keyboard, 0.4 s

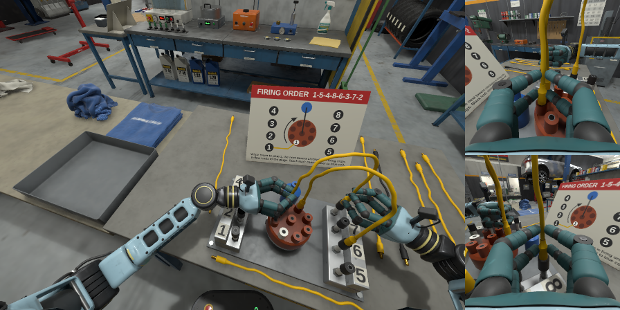R 318 432 228, -71 2 70, 70 0 71, 4, tips 18 -10 129, 19 10 129, -19 13 130, -19 -12 130. L 149 431 232, 100 1 1, 1 0 -100, 3, tips 18 11 129, 19 -9 129, -19 -13 131, -19 12 130. Base. Head 0 49. Camera 591, 0 75 66, 100 0 0

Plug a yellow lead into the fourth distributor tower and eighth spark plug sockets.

R> r1 x4 L> x3 middle 0 1 -2
